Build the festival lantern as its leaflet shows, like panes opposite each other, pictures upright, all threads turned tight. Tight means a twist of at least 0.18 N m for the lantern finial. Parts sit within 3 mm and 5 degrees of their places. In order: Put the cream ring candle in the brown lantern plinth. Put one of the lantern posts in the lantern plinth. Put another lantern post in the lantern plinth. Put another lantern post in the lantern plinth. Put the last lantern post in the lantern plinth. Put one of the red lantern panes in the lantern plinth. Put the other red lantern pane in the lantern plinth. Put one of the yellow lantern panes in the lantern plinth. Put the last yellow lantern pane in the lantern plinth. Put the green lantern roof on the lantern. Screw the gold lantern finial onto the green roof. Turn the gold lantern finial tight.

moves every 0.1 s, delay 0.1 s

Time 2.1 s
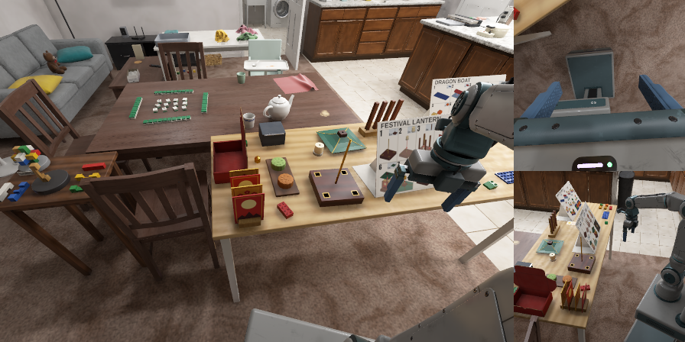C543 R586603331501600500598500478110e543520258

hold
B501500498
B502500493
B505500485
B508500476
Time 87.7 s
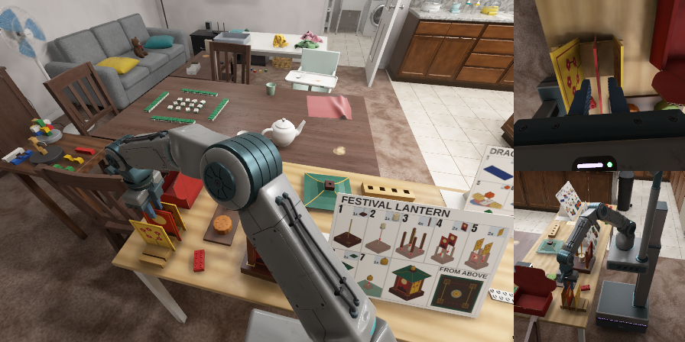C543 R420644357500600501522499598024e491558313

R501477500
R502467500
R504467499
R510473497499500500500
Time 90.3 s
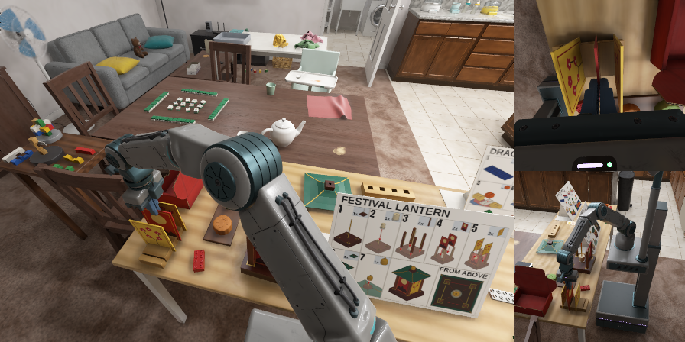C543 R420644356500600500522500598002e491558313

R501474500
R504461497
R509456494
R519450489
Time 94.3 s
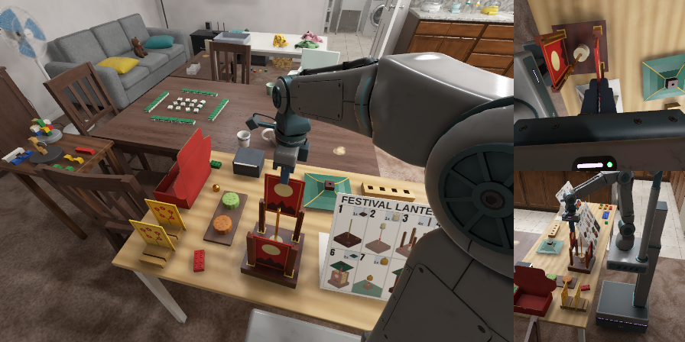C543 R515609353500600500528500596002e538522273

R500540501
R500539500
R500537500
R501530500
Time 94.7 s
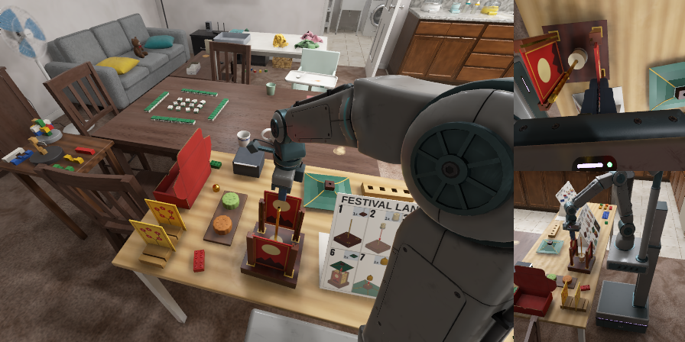C543 R515628354500600500528499596002e538524282

R501523500
R500517500
R500512500
R500507500
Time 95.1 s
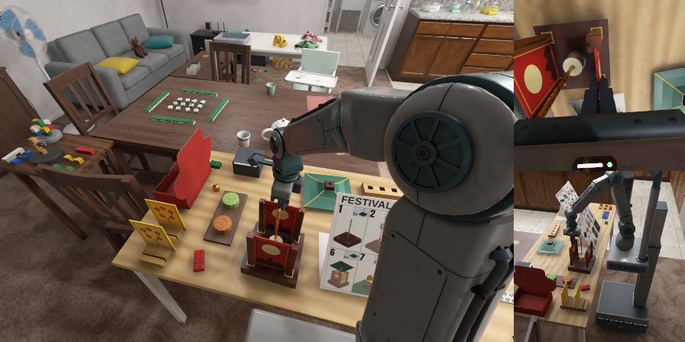C543 R515636354500600500528499596002e537525286

hold
hold
hold
R500502500500500500522
hold
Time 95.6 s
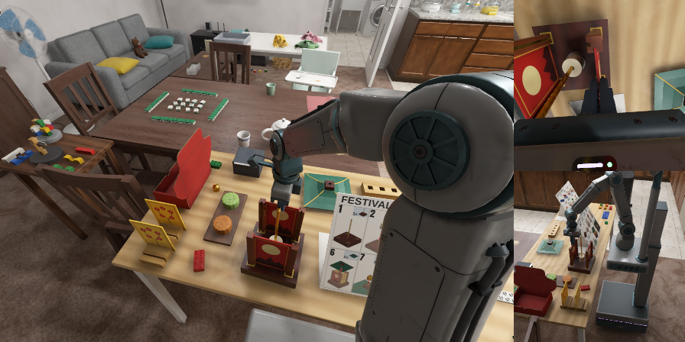C543 R515636354500600501528499596004e537525286

hold
hold
hold
hold
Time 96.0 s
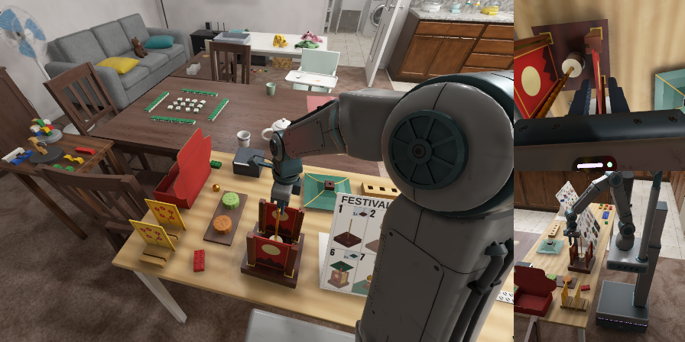C543 R515636354500600501528499596024e537525286

hold
R500487500
R497474500
R481469500
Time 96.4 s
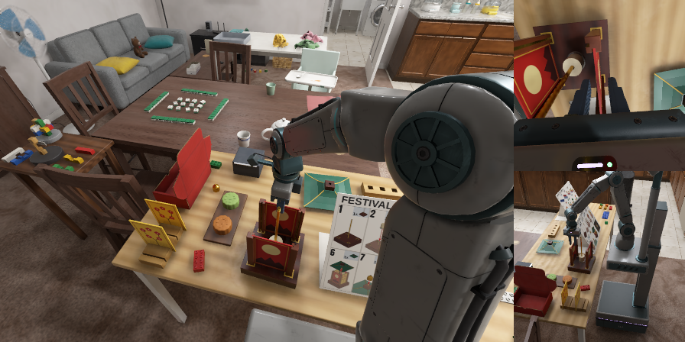C543 R515631354500600501528499596024e537524283

R463473501499499500500
R447480501
R439487499500498500500
R436493496500498500500
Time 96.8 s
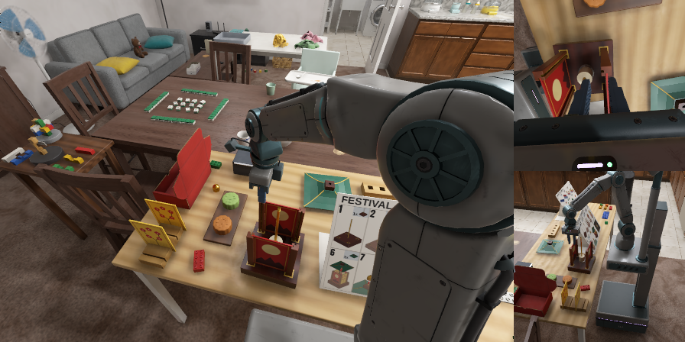C543 R495622354500600500526500596024e533525285

R435497495
R436501493499499500500
R436503491500498500500
R436505489500498501500
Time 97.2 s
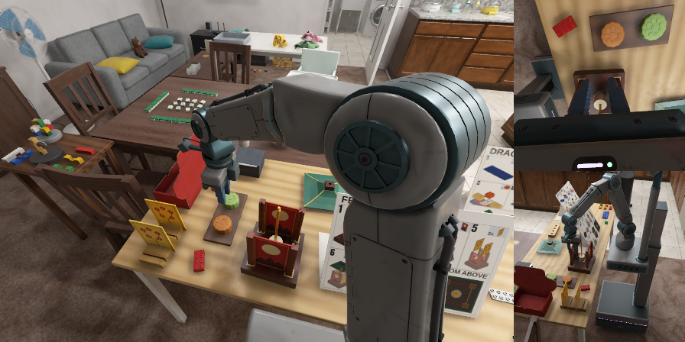C543 R469622351501600500524500597024e524529293

R436506489500498501500
R437508489
R438509489500499500500
R440509489
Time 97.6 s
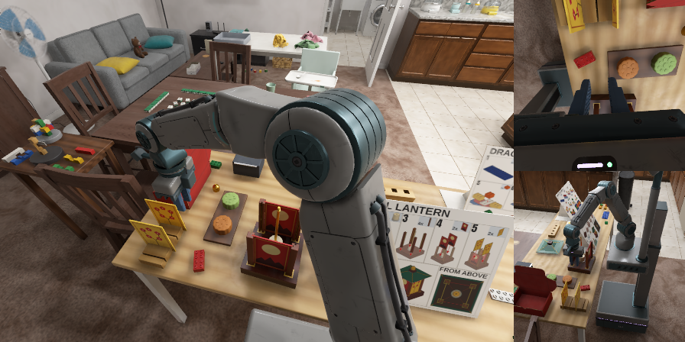C543 R442625347501600500522500598024e510537300

R443508491500499501500
R454507493
R467505494
R483502497
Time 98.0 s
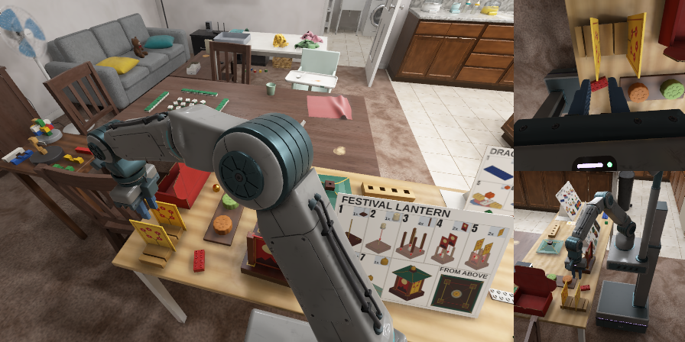C543 R422628344501600500521500598024e497546304

R494501499
hold
hold
R496511501
